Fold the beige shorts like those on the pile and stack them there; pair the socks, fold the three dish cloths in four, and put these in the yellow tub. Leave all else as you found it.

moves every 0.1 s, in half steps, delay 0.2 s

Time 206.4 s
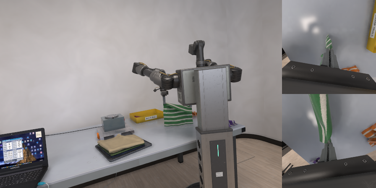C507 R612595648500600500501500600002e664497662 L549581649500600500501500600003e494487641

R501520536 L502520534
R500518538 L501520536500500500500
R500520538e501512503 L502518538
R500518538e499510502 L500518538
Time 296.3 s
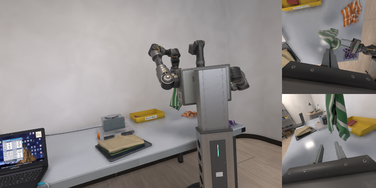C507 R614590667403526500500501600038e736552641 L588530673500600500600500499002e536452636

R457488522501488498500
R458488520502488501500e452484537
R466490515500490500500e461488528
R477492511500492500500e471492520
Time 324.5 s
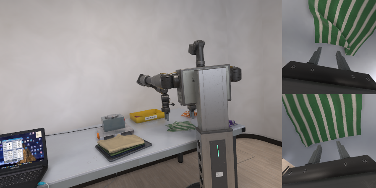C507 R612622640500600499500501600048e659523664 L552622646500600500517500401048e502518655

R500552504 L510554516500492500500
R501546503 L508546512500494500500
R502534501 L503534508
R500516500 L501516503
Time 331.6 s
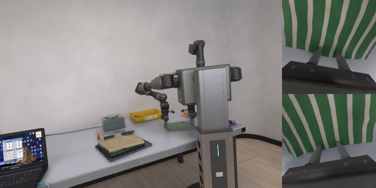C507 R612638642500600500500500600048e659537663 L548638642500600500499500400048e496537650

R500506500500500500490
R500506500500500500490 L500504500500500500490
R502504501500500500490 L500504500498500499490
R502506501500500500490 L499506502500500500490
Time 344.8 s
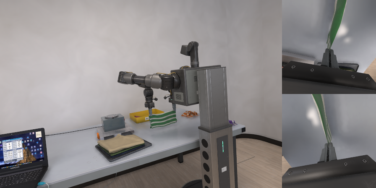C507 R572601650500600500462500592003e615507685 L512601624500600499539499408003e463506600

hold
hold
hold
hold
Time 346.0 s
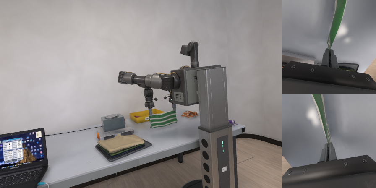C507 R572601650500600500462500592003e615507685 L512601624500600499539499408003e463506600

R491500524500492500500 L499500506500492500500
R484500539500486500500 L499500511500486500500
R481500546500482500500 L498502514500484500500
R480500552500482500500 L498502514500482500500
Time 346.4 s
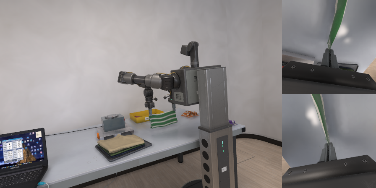C507 R572601652500600500459500591003e616507685 L512601625500600500541499409003e463506601

R480500552500482500500 L498502514500482500500
R477500553500482500500 L500500515502482501500
R476500553502482501500 L501502518502482501500
R476502553502482501500 L501502518500480500500
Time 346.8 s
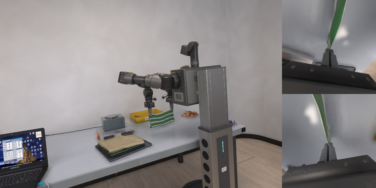C507 R568601662501600500448501586003e617506686 L511601628500600499552499414003e463506602

R476504551500480500500 L501504518500480500500
R475504550500480500500e488496492 L501502516500482500500
R473504549500482500500e486498491 L502502519500482500500
R473504549501482503500e485500491 L502504519500482500500
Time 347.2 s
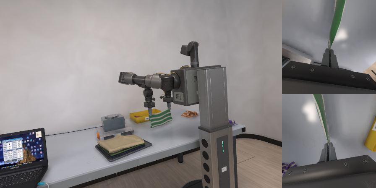C507 R563602673501600500437501578003e616507685 L511602631500600500563500422003e464507603

R475504550502482501500e483504490 L504506520500480500500
R473504549502480501500e476502485 L505506518500480500500
R471506548500482500500 L504504520502482501500
R471506548500482500500 L504504520502482501500
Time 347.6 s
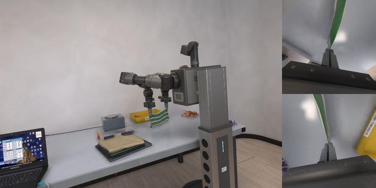C507 R557603682500600500428500569003e613507683 L512603635500600500572500431003e465508606

R470506550500482500500 L505506522500480500500
R467506553502480501500 L506506525500480500500
R463508556502480501500 L505506527500482500500
R464508554502480501500 L505506527500482500500
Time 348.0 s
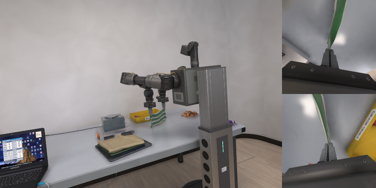C507 R551604692501600499419501559003e606509679 L513604639500600500581500441003e467509609

R467508548502482501500e446550455 L506510525500480500500
R482512529501486503500e473538477 L513512515501484503500
R499516511502490505500e508516510 L520516505504488506500
R526524497505494509500e557488553 L533522491505494509500
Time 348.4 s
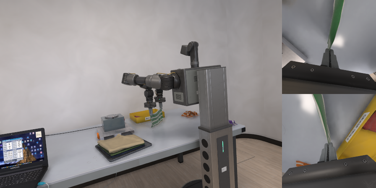C507 R544605703500600500412500547003e596516671 L514605645500600500588500453003e470510612

R542530484506498511500 L544528481507498510500
R547530480507500514500 L545530479506500511500
R541530479507500514500 L541532479507500514500e553520553
R536532479507500514500 L537534482507500514500e562518557
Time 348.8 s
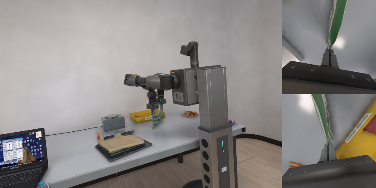C507 R547610703496600502410495543003e604517678 L519610644495600503590506458003e474513619

R535534481507500514500 L537536482507500514500e575514561
R537534482508500517500 L536534484507500514500e587510565
R537536482508500517500 L535536481508500517500e596518564
R536534484508500517500 L536534484508500517500e606520562
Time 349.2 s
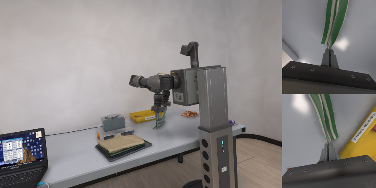C507 R555616699486599507411484542003e619518688 L527617640486599507589516458003e486517630

R537538482506498516500 L535538481508500517500e619520557
R534534483508500517500 L533532482508500517500e620522551
R534534483508500517500 L534532483508500517500e625528540
R535534481508500517500 L537534482508500517500e635530532
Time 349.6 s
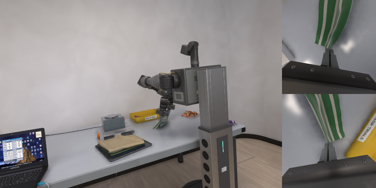C507 R562624696474596512413472541003e631523694 L534624636474596512587528459003e507520642

R537534482508500517500 L537534482508500517500
R540534481507500514500 L538532480507500514500
R538532480506500511500 L537530482506500511500
R529522485503500508500 L531522486505502509500
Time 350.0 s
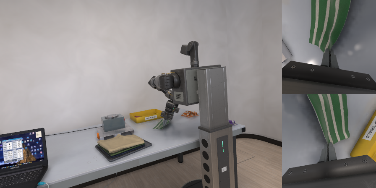C507 R569631692464591518417460539003e642529697 L541631633464592517583540461003e533526649

R520516490502500505500 L522516490
R511508494 L511508494501500503500
L503504497
hold
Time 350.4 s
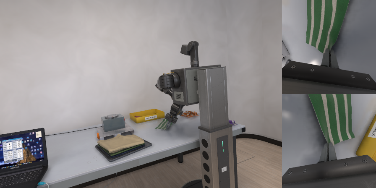C507 R576636689458589520420454538003e651535698 L548636630458589520580547462003e547535649

hold
R500500500
R500500500500500500517 L500498500500500500517
hold
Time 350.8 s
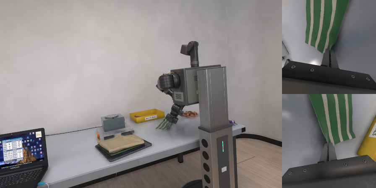C507 R576636689458588520420453538003e652536698 L548636630458588520580547462003e548535649

hold
hold
hold
hold
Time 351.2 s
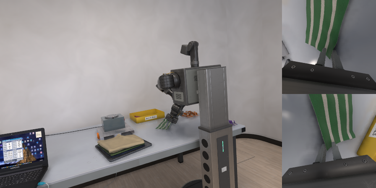C507 R577636689458588520420453538020e652536698 L548636630458588520580547462020e548535649

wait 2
R506488496 L506490496
R514476493 L512478492
R517462492499500497500 L516464490497500497500
R514456493495500491500 L515456492495500491500
R503452497491498481500 L503452497491500481500
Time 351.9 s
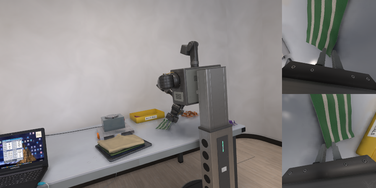C507 R578633688458588520420453538020e653534698 L550633629458588520580547462020e549534649

R494454499487498472500 L495456502488500473500
R487462505488500473500 L487464505488500474500
R489474506490502480500e450456490 L489474506490500480500
R497486503494500489500e470474493 L496484505
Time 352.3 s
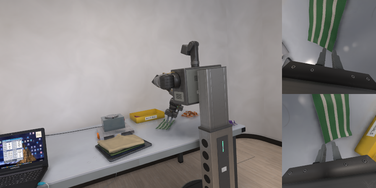C507 R579624688470594514414467540020e648524698 L551624628470594514585533460020e538523650

hold
R503498499500500500500
L501502498500500500500
L498502499
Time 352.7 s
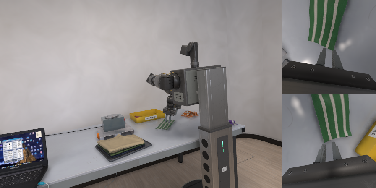C507 R578621689477597511413474541020e642518697 L550621629476597511587526459020e526518648

R501498498498504499536 L492500503499496497536
R506494496497510497500 L483496508501490494500
R510492492494518493500 L471492515499482488500
R511490485489524490500 L461490522499474484500
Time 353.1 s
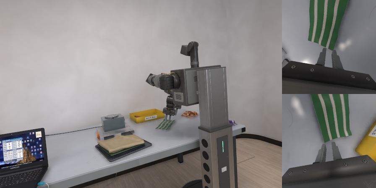C507 R578621688477597511413475543027e642518697 L549621630477597510588525460020e525518648

R511490481487530490500 L454488527498470481500
R511488481487532490500 L454488527498470481500
R512490479487532490500 L461490528498470481500e405486447
R513490477487532490500 L468490531498468481500e416488448
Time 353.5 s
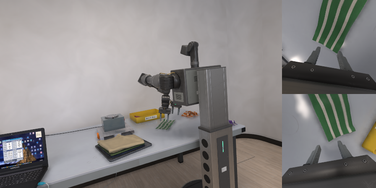C507 R580619686485599507421483559056e640517697 L541619634487599506596515476056e506515641

R511492476487530490500 L475492535498468481500e432496453
R509492476487530490500 L479492536499468482500e439498456
R506496472488532492500 L485494537499468484500
R502496472493534497500 L489494539499468488500
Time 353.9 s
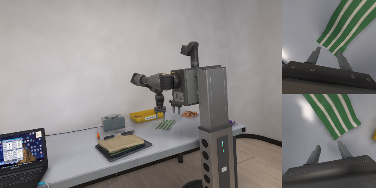C507 R583617681493600501435494576056e638516696 L535618641498600503600502498056e488513631

R501498470496534500500 L494496541497466492500
R497496468497534501500 L495496544496464494500
R492496465499536502500 L493498543495464496500
R488496464498536504500 L491498542497464497500
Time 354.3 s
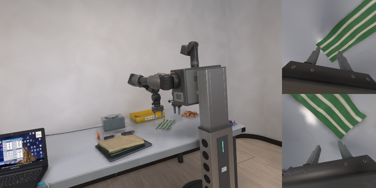C507 R583617675494600498455500589056e637517696 L532617649506600502598494521056e482513626

R484498464498536504500e481504493 L492498540497464497500
R485500466498536504500 L493498539497464497500
R481498469499536502500 L494498537495464496500
R480500476499536502500 L496500533495466497500
